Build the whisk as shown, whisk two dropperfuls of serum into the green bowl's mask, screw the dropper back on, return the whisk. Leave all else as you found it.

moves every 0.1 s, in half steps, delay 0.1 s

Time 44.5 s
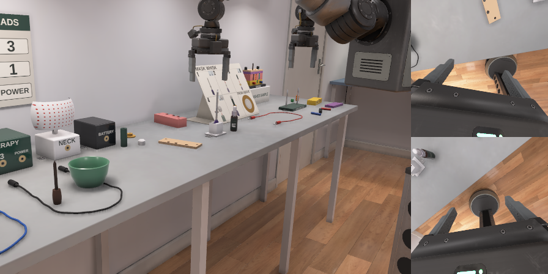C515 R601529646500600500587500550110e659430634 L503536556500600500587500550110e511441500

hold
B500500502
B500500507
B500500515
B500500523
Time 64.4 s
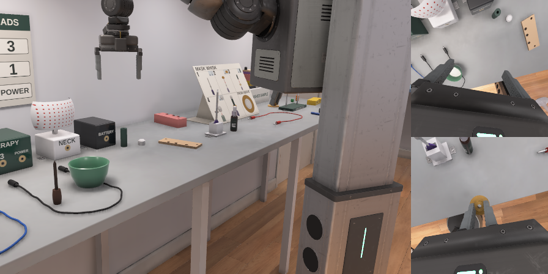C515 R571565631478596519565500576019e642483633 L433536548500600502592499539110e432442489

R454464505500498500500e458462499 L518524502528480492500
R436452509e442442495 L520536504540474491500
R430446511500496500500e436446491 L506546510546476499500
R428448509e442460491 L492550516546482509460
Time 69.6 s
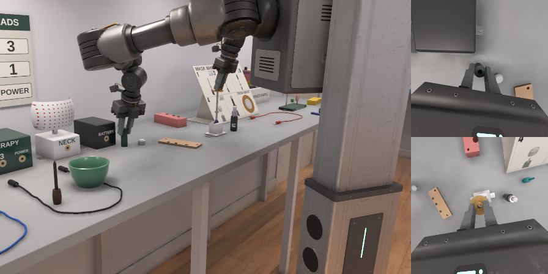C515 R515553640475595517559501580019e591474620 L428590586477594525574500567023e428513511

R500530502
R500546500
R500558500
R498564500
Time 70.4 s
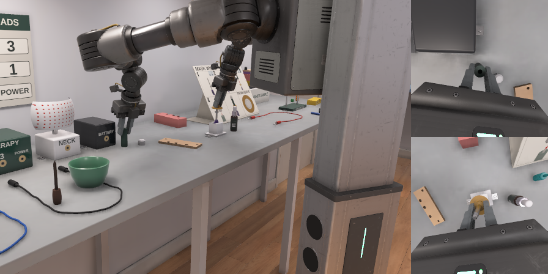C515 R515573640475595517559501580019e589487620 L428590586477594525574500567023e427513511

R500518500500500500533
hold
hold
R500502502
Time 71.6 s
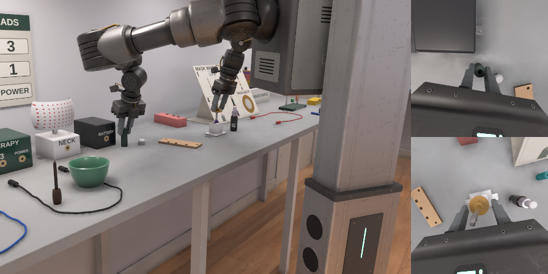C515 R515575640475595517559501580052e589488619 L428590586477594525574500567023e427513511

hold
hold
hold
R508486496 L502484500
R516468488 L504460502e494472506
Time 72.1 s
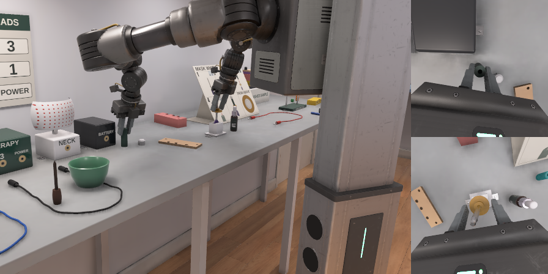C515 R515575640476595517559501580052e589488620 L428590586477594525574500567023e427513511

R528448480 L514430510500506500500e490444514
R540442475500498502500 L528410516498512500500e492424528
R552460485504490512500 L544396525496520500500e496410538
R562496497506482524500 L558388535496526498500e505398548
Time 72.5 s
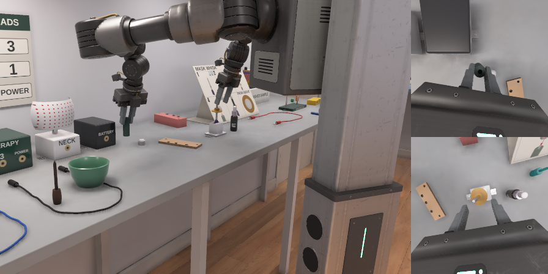C515 R519566636475595517559501581052e595482623 L430577588478594526577500564023e426503514

R570534511511474540500 L567386543496530498500e513388550
R574558521515468550500 L571390545496530498500e521384550
R578568523519468552500 L579396549496532498500e533380554
R576566521523470552500 L587404553496534498500e545380555
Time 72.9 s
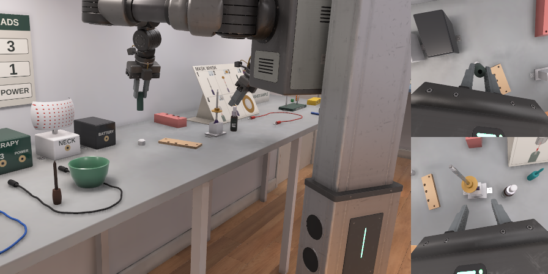C515 R533570638449584518543507590052e627491632 L443554596484595528588501547023e428481524

R568558519523476546500 L593420557498534498500e555392559
R558544517523482540500 L601438563500534498500e559426565
R542532513518488530500 L607458569500534498500e559460573
R528524510512492520500 L611474573502532500500e563478577
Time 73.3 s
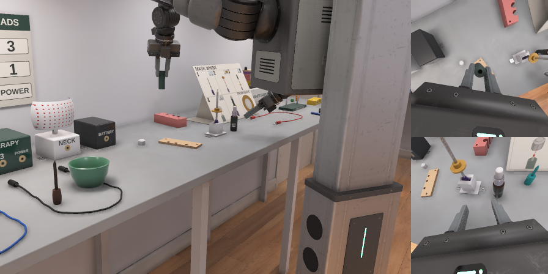C515 R548583642421558518523502597052e661514626 L466536610493595530598500522023e442458540

R512512506 L615488575502532500500e567488579
L619496574502532498500e571496577
L617500573504530498500e575502575
L613500571504530500500e579502569
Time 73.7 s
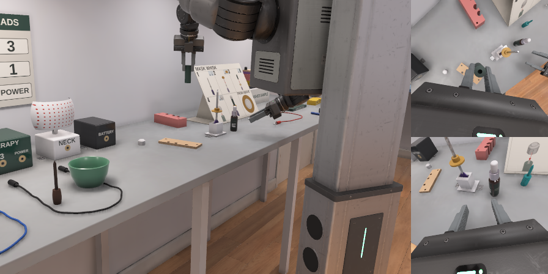C515 R551585643417553518521500598052e663516625 L487534623500595531600500501023e453456553

R500500500 L603500565504526500500e575504559
L593498557506522500500e569504549
L569498543504518500500
L544498527504512500500
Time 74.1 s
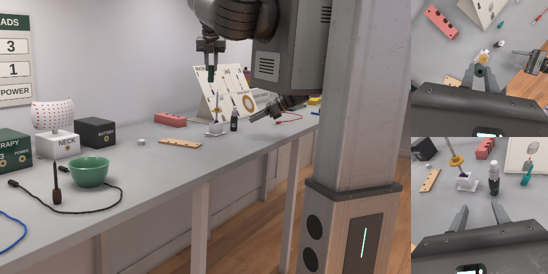C515 R551585643417553518521500598052e663516625 L509534637506594533598500482023e469457566

L518500512502506500500
L504500502
hold
hold
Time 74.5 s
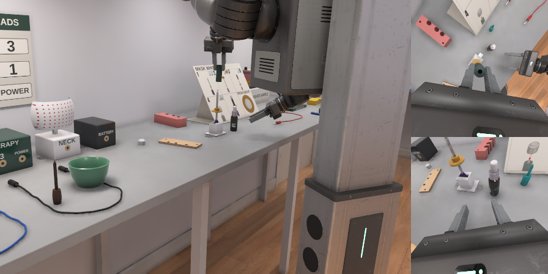C515 R551585643417553518521500598052e663516625 L515534641508594533597501476023e474457569

hold
L498512498
L496526496
L496530496
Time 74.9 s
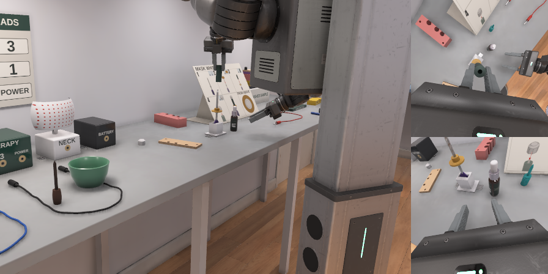C515 R551585643417553518521500598052e663516625 L515535641508594533597501476023e473459569

L496524498
L498520498
L500518500
L502516500
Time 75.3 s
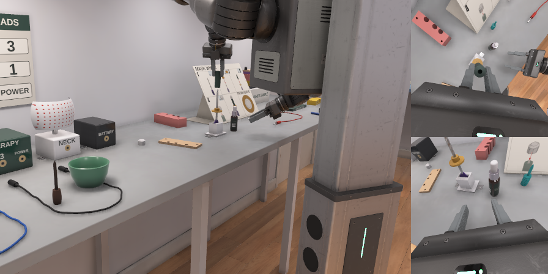C515 R551585643417553518521500598052e663516625 L514540640508594533597501476023e473461570

L500516500
L500510498
hold
hold
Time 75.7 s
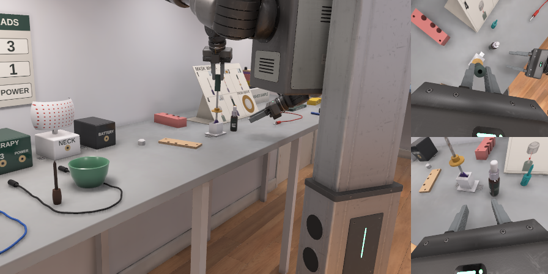C515 R551585643417553518521500598052e663516625 L514543640508594533597501476023e472464570

hold
hold
L500518500
L500536500500500498500
L500556500e496534506
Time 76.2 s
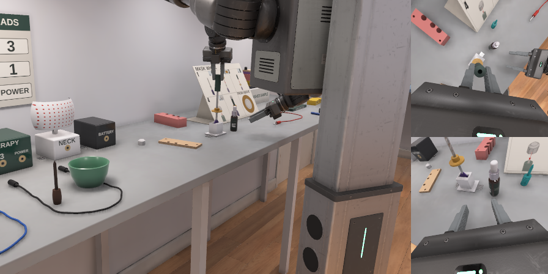C515 R551585643417553518521500598052e663516625 L514544640508594533597501476023e472464570

L498562500e498534506
L498558500
L500546500
L500530500502500500500
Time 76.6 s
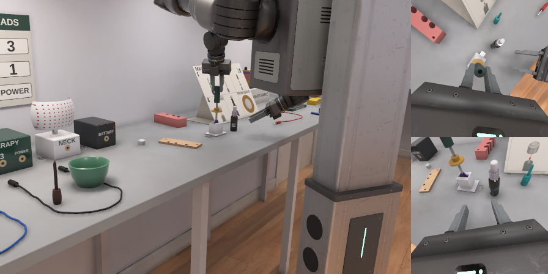C515 R551585643417553518521500598052e663516625 L514558640508594533597500476023e472473572

L500520498502500500529
L500510498
hold
hold
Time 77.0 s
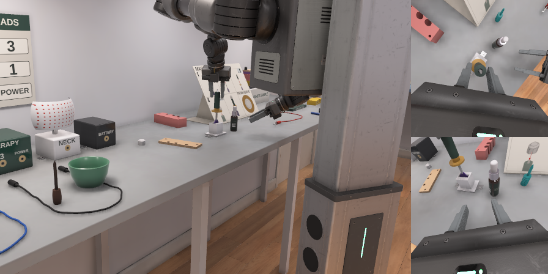C515 R551585643417553518521500598052e663516625 L514561640508594534597500476048e472475572

hold
hold
L500480500
L498464498
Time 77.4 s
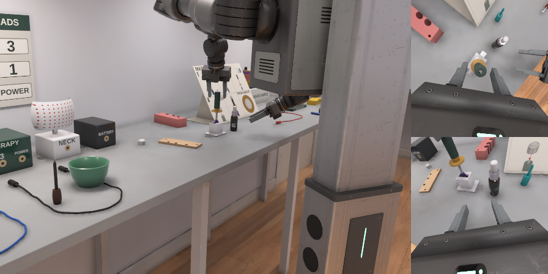C515 R551585643417553518521500598052e663516625 L514561640508594534597500476052e471475572

L482456486498506504500
L460466473496516508500
L431500453492526510500e454478467
L407536439490534512500e441496461
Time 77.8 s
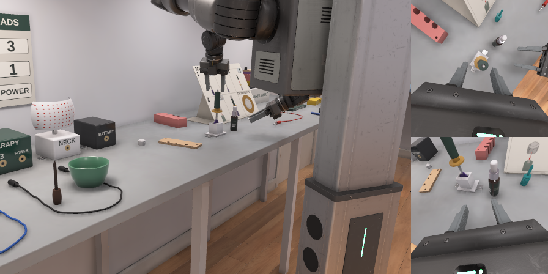C515 R551585643417553518521500598052e663516625 L511554638508594533596502471052e468470570

L393556429488538514500e435512457
L393558429486540514500e441512457
L393558427486542514500
L397554429486542512500
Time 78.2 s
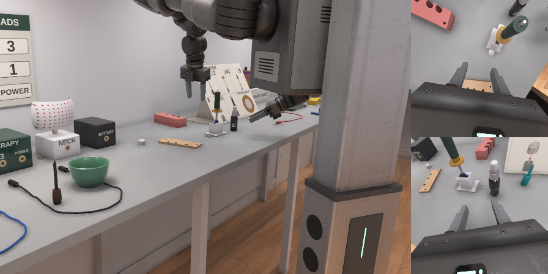C515 R551585643417553518521500598052e663516625 L490563624506597523584508447052e456470561

L397554427486540510500
L395556427486540510500
L395556429486540508500e455532455
L397554431486540508500e457544455
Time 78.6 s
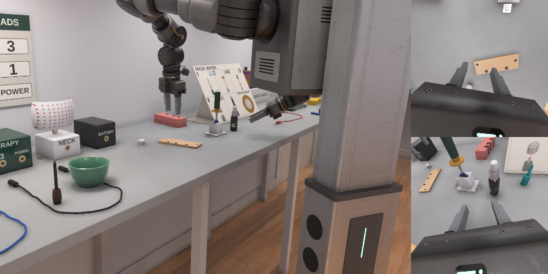C515 R551585643417553518521500598052e663516625 L465577607503599511561507421052e443477549

L409548437488536506500e468540462
L425540449490530504500e474534468
L444528463492524504500e482524478
L460522473494516502500
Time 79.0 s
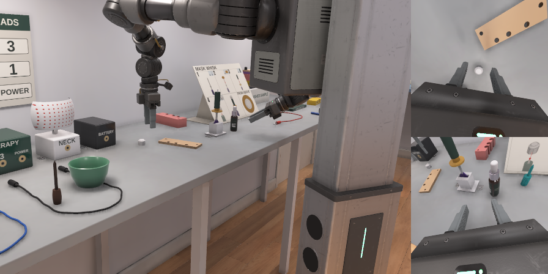C515 R551585643417553518521500598052e663516625 L447586595501600502539501408052e437484542

L480510486496508502500
L494502496
hold
hold
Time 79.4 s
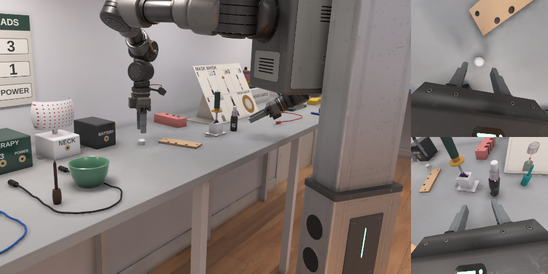C515 R551585643417553518521500598052e663516625 L443588592500600500534500406052e437485541

hold
L500502500500492500500
L498504500500482500500
L498506500500474500500
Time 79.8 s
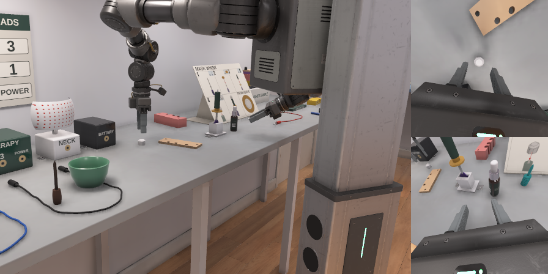C515 R551585643417553518521500598052e663516625 L443588592500600500536500407052e437485541

L498508502500470500500
L500514500500468500500
L500522500500470500500
L498534500500480500500
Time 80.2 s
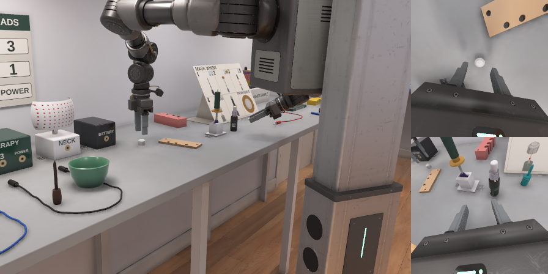C515 R551585643417553518521500598052e663516625 L443590592500600500555500416052e437488541

L498544500500490500492
L500540500502496500500
L500528500
L502514500
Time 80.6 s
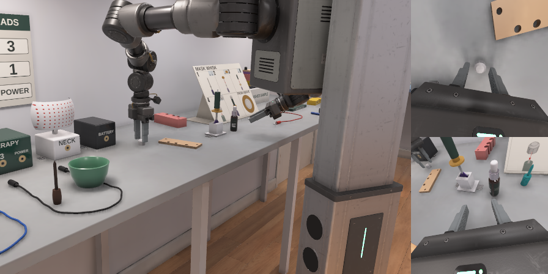C515 R551585643417553518521500598052e663516625 L442598592500600500563500422044e438494542

hold
hold
L500500500500500500460
L500500500500500500460
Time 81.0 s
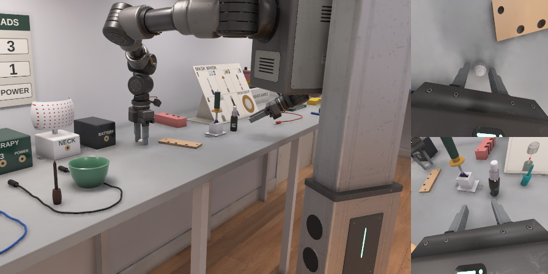C515 R551585643417553518521500598052e663516625 L443600592500600500563500422044e438495542

L500500500500500500460
hold
hold
hold
R496500512 L500482500
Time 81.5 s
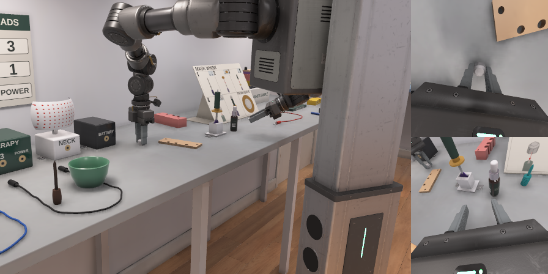C515 R551585643417553518521500598052e663516625 L443600593500600500563500422025e438495542

R492500528500502500500 L502460500
R489498544500504500500 L512432506500494500500
R487498554500504500500 L522412514500488500500e498442500
R487498548 L536392526500480500500e508432510
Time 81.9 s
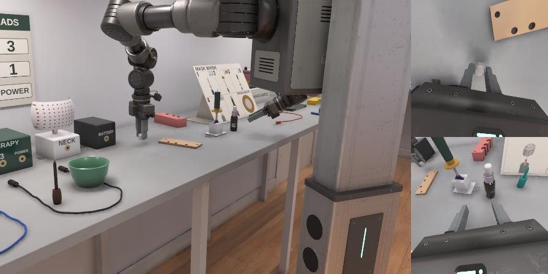C515 R549585648417553519522500598052e661516625 L444593593500600501564500423025e437491541

R492500536500502500500 L550384531498474500500e516432518
R498498520 L556382535498472500500
L563382539498470500500e534426532
R500500500 L571392545498468498500e549422541
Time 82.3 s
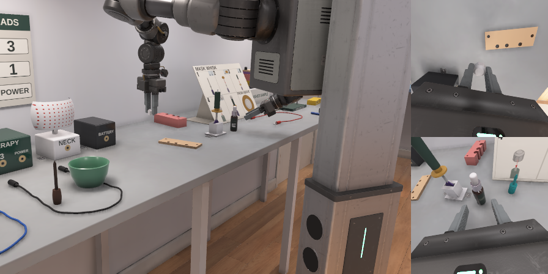C515 R547585656417553520523500597052e657516626 L453569599500600501576501435025e439477544

L581404553498468498500e565422551
L593424561498468500500e575440559
L603442567500466500500e587450565
L609464571500468500500e595470569
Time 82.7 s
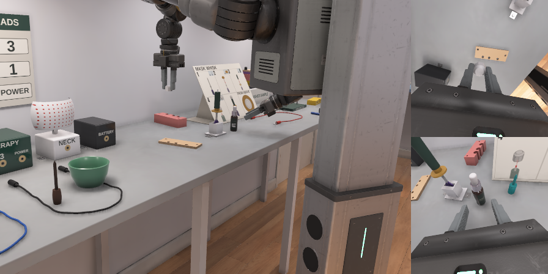C515 R547585656417553520523500597052e657516626 L469549610500600500589500455025e452461554

L611482573500470500500e599494571
L613492575500470500500e607504569
L611498575502472500500e617504563
L605500569502474500500e617512555
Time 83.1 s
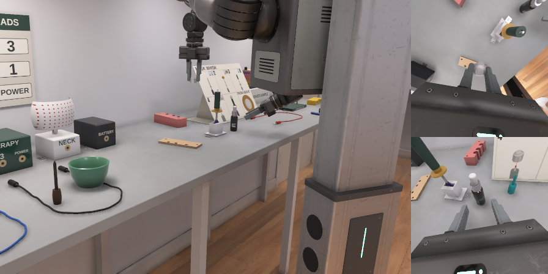C515 R547585656417553520523500597052e657516626 L495544627500600499598500479025e480458572

L593500559500476500500e611520545
L567500543500482500500
L542500527502490500500
L520500514
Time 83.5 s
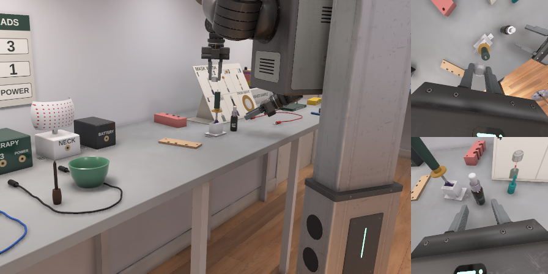C515 R548585656417552520523500597052e657516626 L513544638500600499600500494025e499462579

hold
hold
hold
hold
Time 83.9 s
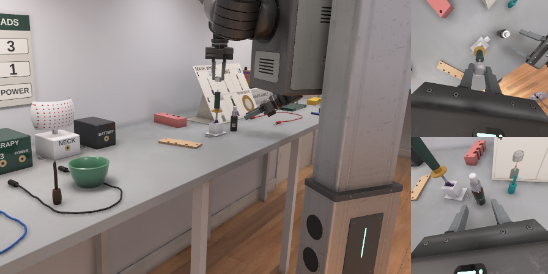C515 R547585656417553520523500597052e657516626 L514544639500600500600500495025e500462580

hold
hold
R500500498 L498500498
hold
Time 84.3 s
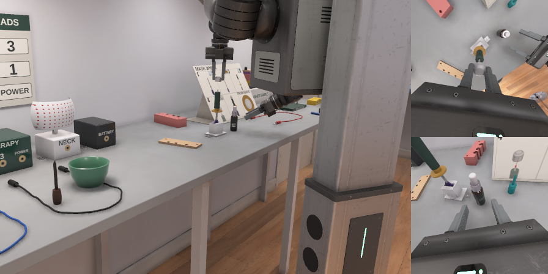C515 R547585656417553520523500597052e657516626 L514544639500600500600500495025e500462580

L498500500
hold
hold
hold
R488504502 L500514500
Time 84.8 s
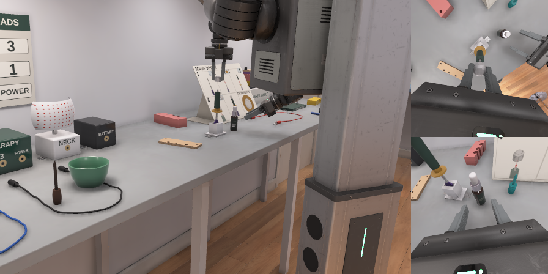C515 R547585656417553520523500597052e657516626 L514544639500600500600500495025e499462580

R474508504 L500528502
R460516509 L500532502
R454518511500500500495 L498524502
R458518511 L498520500
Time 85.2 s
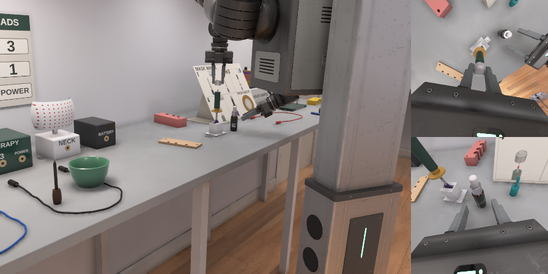C515 R543587657417552520523500597052e652518627 L514548640500600500600500495025e499465580

R464514508 L500518500
R472512506 L502518500
R478510504 L502516500
R488506502 L500512500
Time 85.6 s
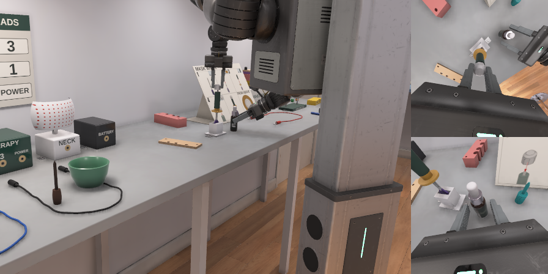C515 R534590659417552520523500597047e642522626 L514553640500600500600500495025e499469581

hold
hold
R500500500500500500460
R500500500500500500460
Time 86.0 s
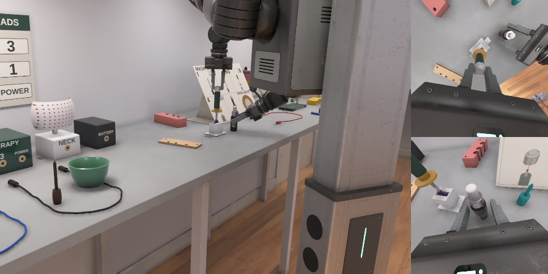C515 R533591659417552520523500597047e642522626 L514554640500600500600500495025e499469581

R500500500500500500460
R500500500500500500470
hold
hold
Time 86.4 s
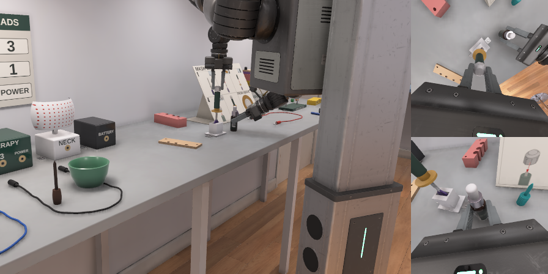C515 R533591659417552520523500597029e642522626 L514554640500600500600500495025e499469581

hold
hold
L498502500500546500500
L500502500500592500500
